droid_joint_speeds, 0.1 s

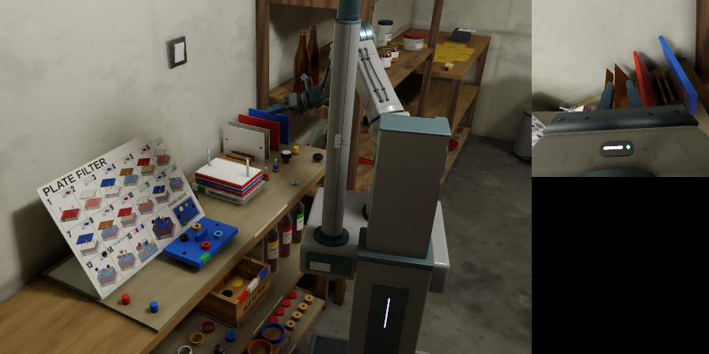R joints -32 47 -9 93 -79 -61 77, 571 448 184, 4 93 -37, 83 -23 -50, 22. Torso joints 528. Base. Camera -1087 77 833, 85 20 -48, 23 -97 0

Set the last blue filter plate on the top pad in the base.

[-0.10, 0.27, -0.19, -0.62, -0.06, 0.22, -0.17, 0.80, 0.000, 0.000, 0.000, 0.00]
